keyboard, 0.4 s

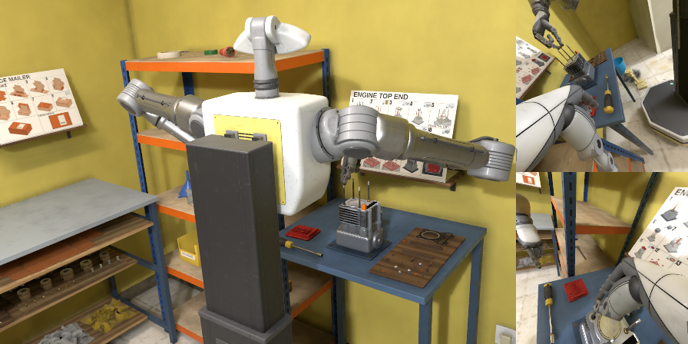R 248 563 1570, -37 93 -3, -7 1 100, 0, tips 17 39 135, 18 61 136, 7 47 73, -11 45 65. L -112 701 1682, 0 100 0, -93 0 36, 74, tips 9 10 133, 16 -112 134, 6 -47 81, -11 -43 72. Base. Camera 817, -2 31 95, 100 8 0

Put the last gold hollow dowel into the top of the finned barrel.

R> f5 w1
